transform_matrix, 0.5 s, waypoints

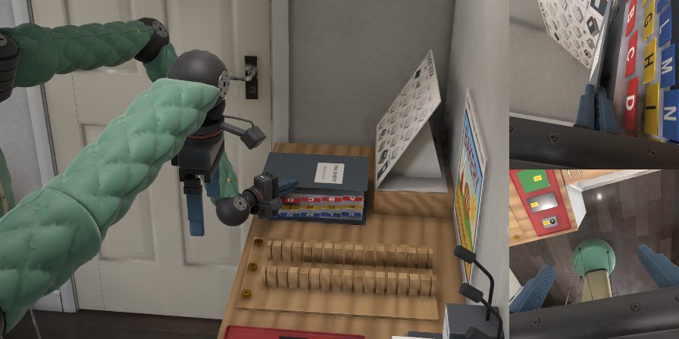R 625 -146 488, 0 0 -100, 0 -100 0, 110. L 673 674 93, 65 76 -3, 0 -3 -100, 3. Base. Camera 869 -1155 1081, -14 88 -46, 99 15 -2
right matrix: 1.000 -0.001 -0.002 0.625 -0.001 -1.000 -0.003 -0.146 -0.002 0.003 -1.000 0.488; gripper: 0.110
left matrix: 0.759 -0.003 0.651 0.673 -0.650 -0.034 0.759 0.674 0.020 -0.999 -0.028 0.093; gripper: 0.003
base: 0.000 0.000 0.000

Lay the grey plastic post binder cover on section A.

right matrix: 1.000 -0.001 -0.002 0.625 -0.001 -1.000 -0.002 -0.146 -0.002 0.002 -1.000 0.488
left matrix: 0.759 -0.001 0.651 0.673 -0.649 -0.080 0.757 0.674 0.052 -0.997 -0.061 0.096; gripper: 0.000
